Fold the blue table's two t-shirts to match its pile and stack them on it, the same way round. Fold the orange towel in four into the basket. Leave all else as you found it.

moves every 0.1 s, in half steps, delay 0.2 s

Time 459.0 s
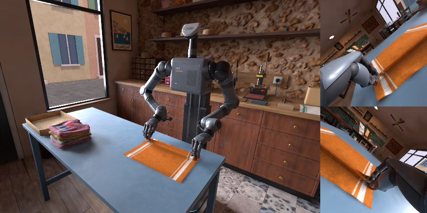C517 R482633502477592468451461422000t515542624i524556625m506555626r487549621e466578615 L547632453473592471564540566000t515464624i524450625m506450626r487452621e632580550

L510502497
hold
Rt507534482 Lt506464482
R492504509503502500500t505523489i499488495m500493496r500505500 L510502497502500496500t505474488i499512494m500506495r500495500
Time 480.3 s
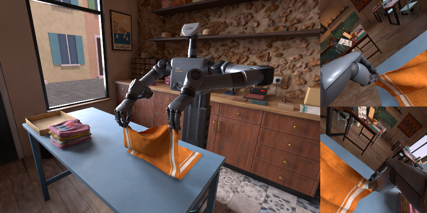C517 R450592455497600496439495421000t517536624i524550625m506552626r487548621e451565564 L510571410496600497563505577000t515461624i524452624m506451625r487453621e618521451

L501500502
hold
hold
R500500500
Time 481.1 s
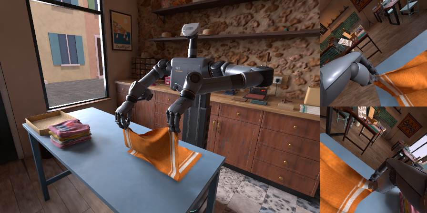C517 R451593455497600496439495421000t517536624i524550625m506552626r487548621e451565565 L511572411496600496563506577000t515461624i524452624m506451625r487453621e618522451

hold
hold
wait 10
R493496491 L491500489
R485494481 L483500478
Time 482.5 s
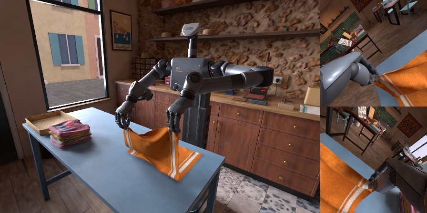C517 R451593455497600496439495421000t517536624i524550625m506552626r487548621e451565565 L511572410496600496563506577000t515461624i524452624m506451625r487453621e618522451

R475492469 L473502465
R466492460 L468502456
R464492457 L465504452
R467494458 L465506452
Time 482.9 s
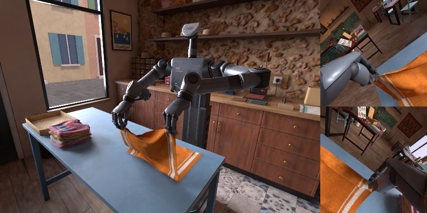C517 R445591448497600496439495421000t517536624i524550625m506552626r487547621e452562559 L504573402496600497563505577000t515461624i524452624m506451625r487453621e611524449

R467496458 L464508454
R468500456 L465508456
R468510459 L467516458
R470522462 L467524458
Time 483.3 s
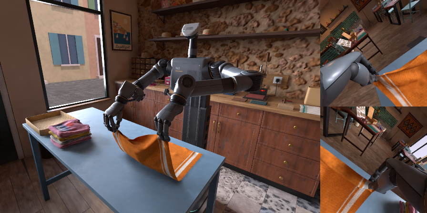C517 R437591438497600496439495421000t517536624i524550625m506552626r487547621e453558551 L497575392496600497563505577000t515461624i524452624m506451625r487453621e600528447

R473532465 L469532461
R477536470 L474536467
R484532477 L480532475
R490524485 L486522483
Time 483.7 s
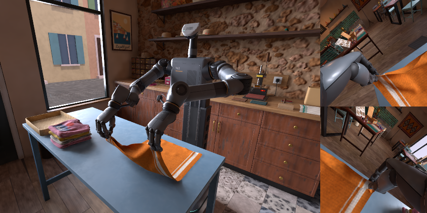C517 R431598431497600496439495421000t517536624i524550625m506552626r487547621e457555543 L490582384496600497563505577000t515461624i524452624m506451625r487453621e589531447

R495510494 L494510492
hold
hold
hold
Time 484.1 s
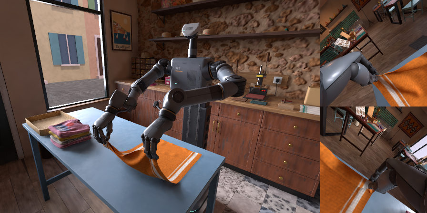C517 R431600429497600496440495421000t517536624i524550625m506552626r487547621e459554541 L489584382496600497563505577000t515461624i524452624m506451625r487453621e586533447

hold
hold
R500500500
hold
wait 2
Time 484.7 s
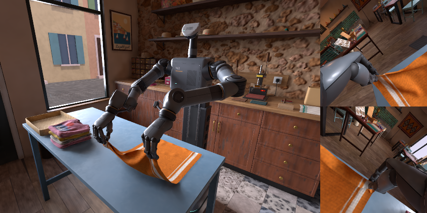C517 R431600429497600496439495421000t517536624i524550625m506552626r487547621e459554541 L489584382496600497563505577000t515461624i524452624m506451625r487453621e586533447

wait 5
R506500508 L509500511
R513498520e484508522 L520500522e533492497
R522496534 L532496534
R528492542 L540492545
R532490544 L545492548
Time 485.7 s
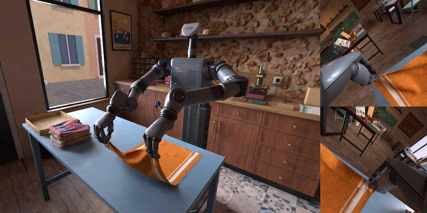C517 R433600433497600496439495421000t517536624i524550625m506552626r487547621e457557546 L492584386496600496563506577000t515461624i524452624m506451625r487453621e592532447

R531486542 L544490547
R531486542 L541488546
R528486542 L539486546
R529484541 L537478544
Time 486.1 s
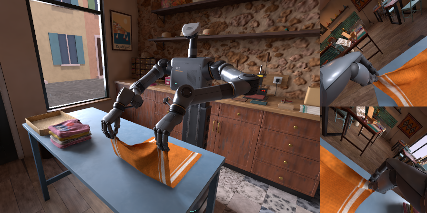C517 R440598443497600495439494421000t517536624i524550625m506552626r487547621e454561555 L502582397495600496563506577000t515461624i524452624m506451625r487453621e606530448

R528480539500500500500e486506531 L537472544500500500500
R527472537498500501500 L535468541498500501500e545466513
R524468534498500501500 L531464539498500504500
R524468534498500501500 L533472542498500504500
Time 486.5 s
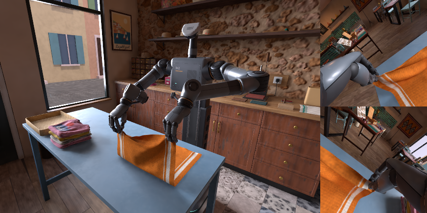C517 R446593451496600494439493421000t517536624i524550625m506552626r487547621e451563562 L510576406495600495563507577000t515461624i524452624m506451625r487453621e617525451

R527474537498500501500 L539488546497500502500
R528486539495500504500 L540500548495500504500
R531502542494500505500 L538512549494500505500
R529514543495500504500 L534524547494500505500
